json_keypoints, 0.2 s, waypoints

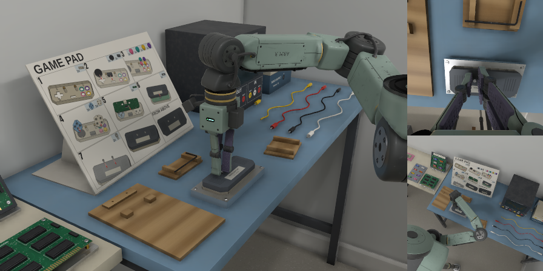R 592 14 53, 0 0 -100, 11 -99 0, 11. Base. Camera 152 703 487, 52 -75 -41, -82 -57 0
{"arm": {"points": [591.4, 14.0, 172.9, 589.9, 29.5, 52.9, 593.2, -1.3, 52.8]}, "base": [0.0, 0.0, 0.000]}

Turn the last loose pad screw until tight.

{"arm": {"points": [589.3, 17.5, 172.3, 580.2, 29.9, 52.3, 598.7, 5.0, 52.3]}, "base": [0.0, 0.1, 0.000]}
